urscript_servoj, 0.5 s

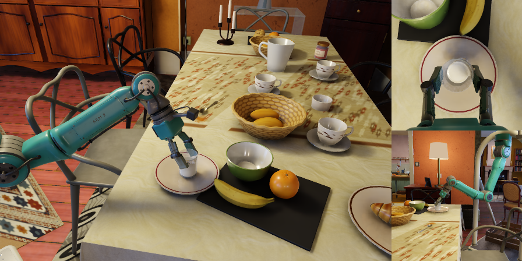R joints 24 17 101 -22 -94 39, 828 -331 64, 18 -50 -85, -94 -35 0, 53. Camera 347 -816 595, 61 58 -54, 70 -72 2
servoj([0.4251, 0.2920, 1.7698, -0.3839, -1.6489, 0.6806])
rq_move(114)

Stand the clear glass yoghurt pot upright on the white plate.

servoj([0.4254, 0.2910, 1.7642, -0.3820, -1.6416, 0.6844])
rq_move(140)
